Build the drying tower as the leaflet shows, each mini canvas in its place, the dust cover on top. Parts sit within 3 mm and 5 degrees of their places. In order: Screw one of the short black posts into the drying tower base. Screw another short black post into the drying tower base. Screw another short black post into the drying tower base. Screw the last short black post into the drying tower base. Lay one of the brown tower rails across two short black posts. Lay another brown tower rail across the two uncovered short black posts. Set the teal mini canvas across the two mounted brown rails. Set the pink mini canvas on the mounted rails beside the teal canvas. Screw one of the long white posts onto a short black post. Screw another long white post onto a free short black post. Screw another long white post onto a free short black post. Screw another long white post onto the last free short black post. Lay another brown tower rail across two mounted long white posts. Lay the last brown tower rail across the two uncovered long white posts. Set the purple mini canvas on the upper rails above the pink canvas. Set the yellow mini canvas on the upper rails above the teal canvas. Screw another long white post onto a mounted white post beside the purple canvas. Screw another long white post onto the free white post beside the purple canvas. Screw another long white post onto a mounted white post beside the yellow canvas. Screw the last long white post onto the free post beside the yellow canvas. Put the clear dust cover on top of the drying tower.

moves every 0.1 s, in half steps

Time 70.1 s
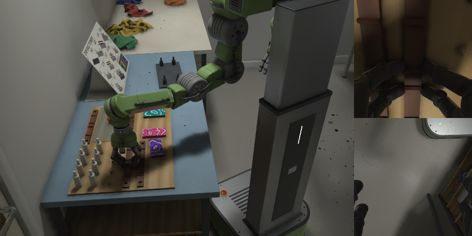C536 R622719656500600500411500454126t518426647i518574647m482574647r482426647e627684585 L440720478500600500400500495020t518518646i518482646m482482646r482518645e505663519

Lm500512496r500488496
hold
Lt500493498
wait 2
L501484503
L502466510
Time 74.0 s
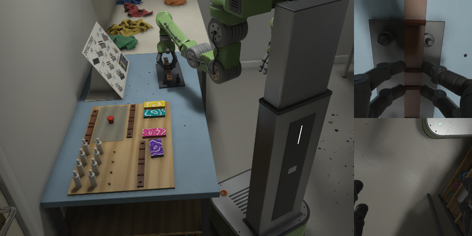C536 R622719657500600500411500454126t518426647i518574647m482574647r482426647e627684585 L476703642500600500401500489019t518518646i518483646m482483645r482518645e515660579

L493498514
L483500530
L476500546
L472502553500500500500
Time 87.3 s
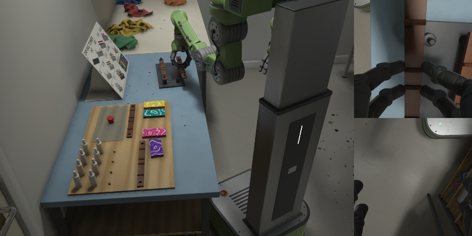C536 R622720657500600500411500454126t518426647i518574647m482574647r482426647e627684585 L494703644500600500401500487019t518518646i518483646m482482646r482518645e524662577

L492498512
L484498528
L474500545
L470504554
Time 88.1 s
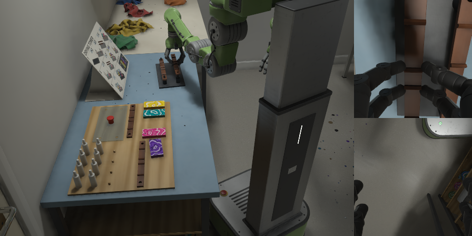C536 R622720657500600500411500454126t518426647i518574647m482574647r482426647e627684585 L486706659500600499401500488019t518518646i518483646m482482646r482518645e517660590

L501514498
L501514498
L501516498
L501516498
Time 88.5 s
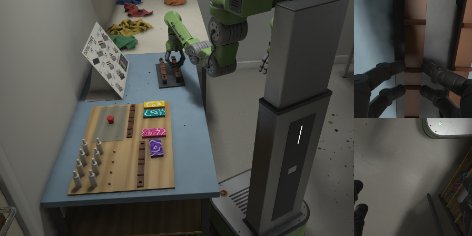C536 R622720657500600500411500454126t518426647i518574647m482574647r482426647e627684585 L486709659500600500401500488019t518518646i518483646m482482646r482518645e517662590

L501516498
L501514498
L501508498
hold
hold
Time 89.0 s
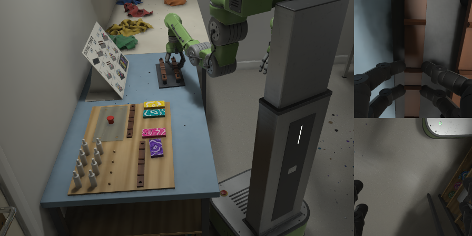C536 R622720657500600500411500454126t518426647i518574647m482574647r482426647e627684585 L486712659500600500401500488020t518518646i518482646m482482646r482518646e517663589

Lt500496499i500505499m500505499r500495499
L501498498t500499500i500501500m500501500r500499500
L501496498t500501500i500499500m500499500r500501500
L499494497t500502500i500498500m500498500r500502500
L499482497t500502500i500498500m500498500r500502500
L497468492t500503500i500497500m500497500r500503500
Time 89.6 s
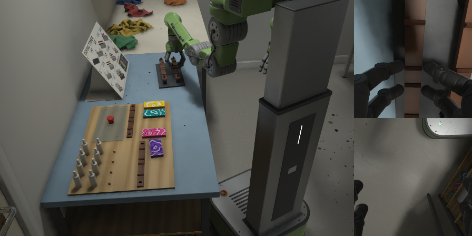C536 R622720657500600500411500454126t518426647i518574647m482574647r482426647e627684585 L486710659500600500401500488025t518521646i518480646m482480646r482520646e517663590

L491460473t500508500i500491500m500491500r500509500
L480462448t500514500i500486500m500486500r500514500
L466472417500502500500t500517500i500482500m500482500r500518500
L454484393t500518500i500481500m500481500r500519500
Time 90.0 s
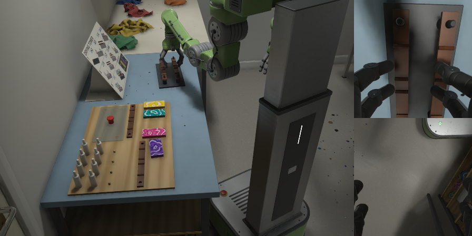C536 R622720657500600500411500454126t518426647i518574647m482574647r482426647e627684585 L481703647500600500401500489057t518537646i518464647m482464646r482536646e517661583

L449494380498502499500t500518500i500481500m500481500r500519500
L450498378498504499500t500518500i500481500m500481500r500519500
L449500380t500515500i500482500m500482500r500519500
L449502380498504499500t500513500i500486500m500486500r500514500
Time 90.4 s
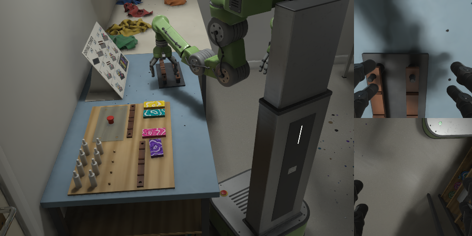C536 R622719657500600500411500454126t518426647i518574647m482574647r482426647e627684585 L472703625500600501400500491098t518557647i518443647m482443647r482557647e518662567

L447500379
L448500377497504501500e505508449
L448500377497504501500e504514455
L450502378e501510461
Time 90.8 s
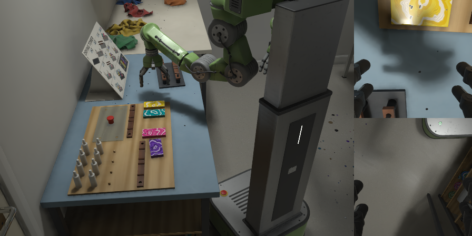C536 R622720657500600500411500454126t518426647i518574647m482574647r482426647e627684585 L461703601500600501400500494113t518565647i518435647m482435647r482565647e519664556

L450500378498502499500e497506465
L450502378497504501500e493504468
L453508386e492504474
Re500498500 L458516398e491508478
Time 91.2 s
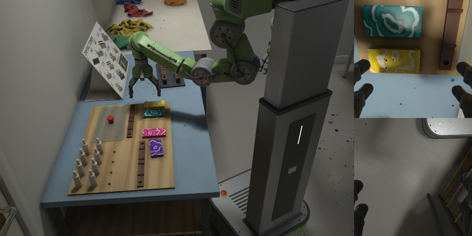C536 R622719657500600500411500454126t518426647i518574647m482574647r482426647e627684585 L450704574500600500400500495114t518565647i518435647m482435647r482565647e518665549

L470528428
L482532458500502500500
L495524482
L501508494499500502500
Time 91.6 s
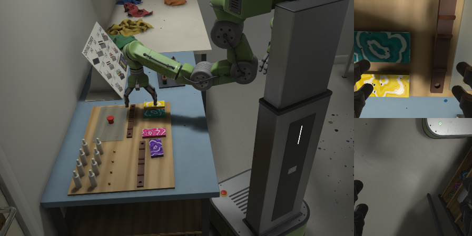C536 R622719657500600500411500454126t518426647i518574647m482574647r482426647e627684585 L446709567501600501400501496114t518565647i518435647m482435647r482565647e517668547

hold
hold
hold
hold
B496497500
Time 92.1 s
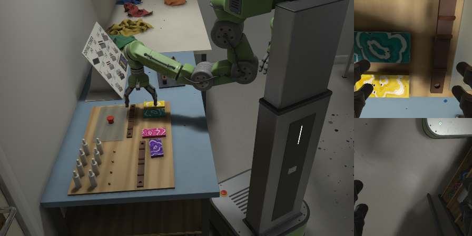C536 R622719657500600500411500454126t518426647i518574647m482574647r482426647e627684585 L447709567500600500400500496114t518565647i518435647m482435647r482565647e518668547

B486490500
B474481500
B467476500
B469478499
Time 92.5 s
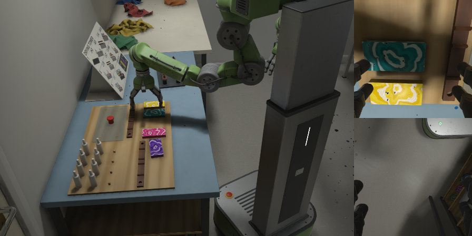C536 R631719652500600500411500454126t518426647i518574647m482574647r482426647e636684580 L455710562500600500400500496114t518565647i518435647m482435647r482565647e528668542

B479486499
hold
L483512507
hold
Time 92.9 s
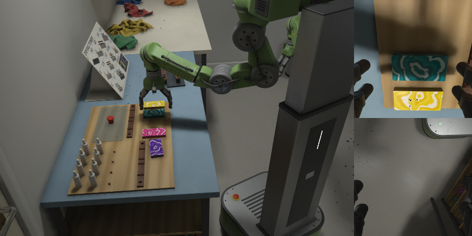C536 R638719648500600500411500454126t518426647i518574647m482574647r482426647e642684577 L463708558499600500400499496114t518565647i518435647m482435647r482565647e533668539

hold
hold
hold
hold
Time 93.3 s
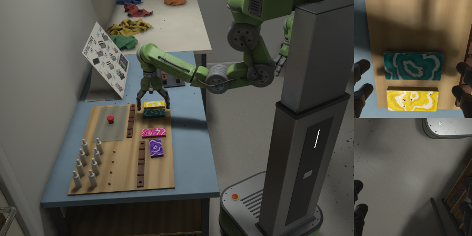C536 R637719649500600500411500454126t518426647i518574647m482574647r482426647e642684577 L461709559500600500400500496114t518565647i518435647m482435647r482565647e533668539

hold
hold
hold
L498510499
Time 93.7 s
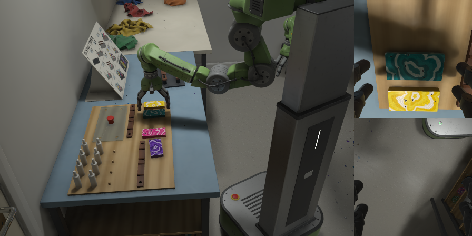C536 R637719649500600500411500454126t518426647i518574647m482574647r482426647e642684577 L461709559500600500400500496114t518565647i518435647m482435647r482565647e533668539

L499520497
L496532498
L496538500500498500500
L497536501
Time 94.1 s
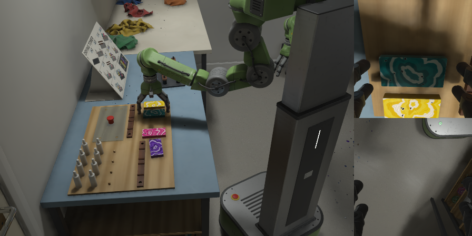C536 R637719649500600500411500454126t518426647i518574647m482574647r482426647e642684577 L461715559500600500400500496114t518565647i518435647m482435647r482565647e532672539

L498526499
L501514498
hold
hold
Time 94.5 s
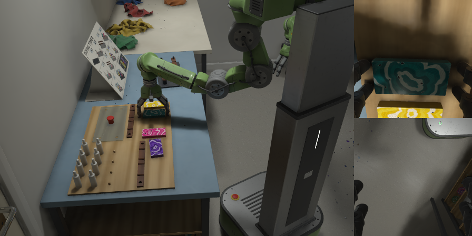C536 R637719649500600500411500454126t518426647i518574647m482574647r482426647e642684577 L460719559500600500400500495114t518565647i518435647m482435647r482565647e532674539

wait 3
L503500499
hold
L503498499
hold
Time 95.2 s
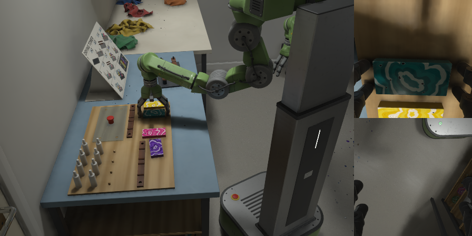C536 R637719649500600500411500454126t518426647i518574647m482574647r482426647e642684577 L460719559500600500400500495114t518565647i518435647m482435647r482565647e533674539

hold
hold
Lt500493500i500504500m500505500r500494500
Li500510500m500510500r500489500
Lt500490500i500511500m500511500r500489500
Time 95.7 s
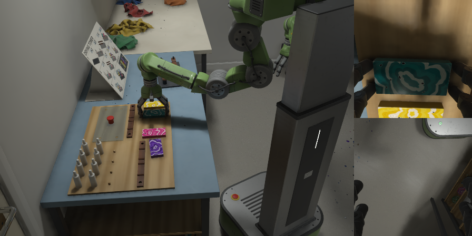C536 R637719649500600500411500454126t518426647i518574647m482574647r482426647e642684577 L460719559500600500400500495101t518559647i518442647m482442647r482557647e533674539

Lt500499501i500502501m500502501r500498501
Lt500497501i500505501m500506501r500494501
Lt500493501i500511502m500512502r500487502
Lt500492500i500512501r500487501
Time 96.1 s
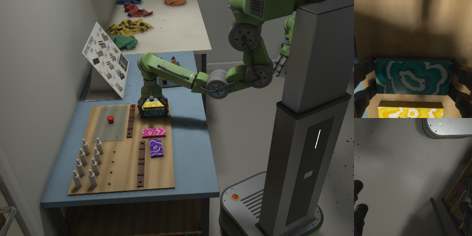C536 R637719649500600500411500454126t518426647i518574647m482574647r482426647e642684577 L460719559500600500400500495096t518556647i518444648m482444648r482556647e533674539

hold
hold
L504482502
L505464509
L510452536
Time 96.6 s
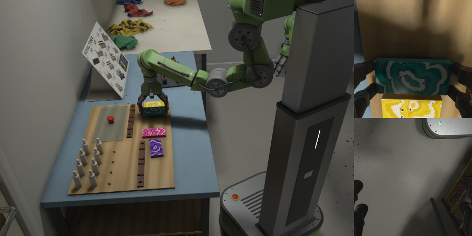C536 R637719649500600500411500454126t518426647i518574647m482574647r482426647e642684577 L461715561500600500400500495096t518556647i518444648m482444648r482556647e532672539

L516452568
L522458597500498500500
L526468617
L529476625501498498500e485480546
